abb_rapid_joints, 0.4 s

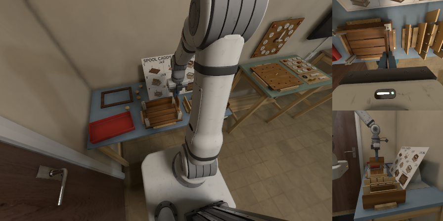R joints 8 16 125 -1 39 -7, 462 -58 175, -1 -1 -100, 0 -100 1, 4. Torso joints 538. Base. Camera -7 132 738, 54 -15 -83, -26 -97 0
MoveAbsJ [8.0,15.9,125.3,-0.6,39.1,-7.4], vmax, fine, tool0;
g_MoveTo 4.5;
Set_torso [538.0];
Set_base [0.0,0.0,0.0];

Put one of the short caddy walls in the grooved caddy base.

MoveAbsJ [-6.0,14.0,125.1,0.2,41.3,6.1], vmax, fine, tool0;
g_MoveTo 0.0;
Set_base [-0.1,0.0,0.0];
